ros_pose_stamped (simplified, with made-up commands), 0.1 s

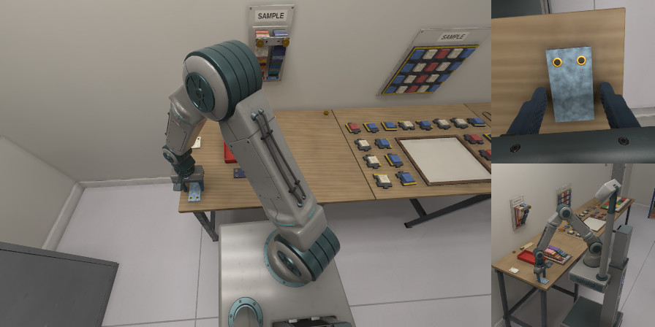R 341 327 23, -10 0 -99, 1 100 0, 59. Base. Head -5 56. Camera -6 144 695, 56 -5 -83, -9 -100 0
pose: {position: {x: 0.3415, y: 0.3274, z: 0.0234}, orientation: {x: -0.005, y: -0.999, z: 0.000, w: 0.051}}
gripper: {position: 0.0588}
base: {forward: 0.0000, left: 0.0000, turn_left: 0.000}
head: {pan: -0.086, tilt: 0.978}

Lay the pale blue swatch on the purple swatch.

pose: {position: {x: 0.3414, y: 0.3265, z: 0.0153}, orientation: {x: -0.006, y: -0.999, z: 0.000, w: 0.051}}
base: {forward: -0.0001, left: 0.0000, turn_left: 0.000}
